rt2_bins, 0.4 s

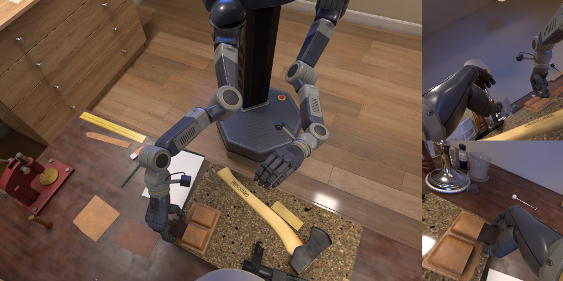R 658 -583 797, 24 27 -93, 76 -65 0, 34, tips 16 13 124, 15 79 126, 6 44 65, -10 42 57, -22 41 53. L 636 -312 903, 40 -83 -38, -17 34 -93, 46, tips 15 -16 124, 21 -77 125, 4 -77 126, -12 -78 122, -28 -80 109. Camera 907 -488 1633, -52 10 -85, 30 95 -8

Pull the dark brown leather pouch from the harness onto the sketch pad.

0 128 129 136 112 142 127 149 128 130 128 128 127 128 128 128 132 128 127 130 129 127 130 128 128 128 128 128 128 134 128 128 128 128 128 128 128 128 128 128 128 128 128 128 128
